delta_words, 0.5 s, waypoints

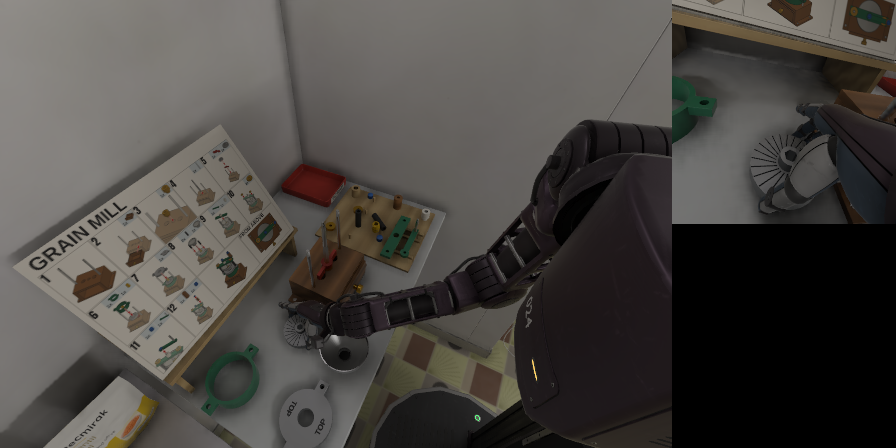R -117 725 320, -41 89 -21, -57 -7 82, 81, tips 7 1 105, 21 116 87, 2 87 106, -13 85 102, -18 32 45. Base. Camera 742, -3 74 67, 100 4 0

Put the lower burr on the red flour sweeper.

R left 20 up 105 away 3 ccw 3 tipleft 6 close 7t493531497i500501499m501481500r502481501l500500500 B500500500
